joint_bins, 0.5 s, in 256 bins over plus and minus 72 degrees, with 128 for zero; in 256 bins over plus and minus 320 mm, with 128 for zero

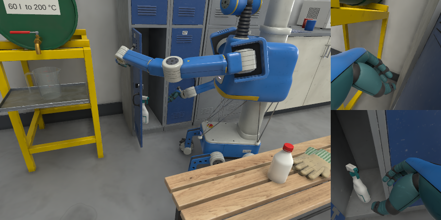R joints -22 33 -25 115 -40 -72 152, 402 -362 385, 74 -3 -67, -4 -100 0, 52, tips 15 13 124, 21 81 126, 4 80 125. L joints 78 18 -54 46 112 -48 13, 692 -155 714, -37 -69 -63, -88 47 0, 12, tips 15 -33 125, 21 -60 125, 4 -61 125. Torso joints 271. Base. Camera 442 1166 1098, -1 -88 -47, -100 -2 5

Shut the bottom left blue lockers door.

121 133 128 132 127 133 130 140 128 128 128 128 128 128 128 128 128 131 122 130 116 131 123 120 32 128 128 128 128 128 128 128 128 128 128 128 128 128
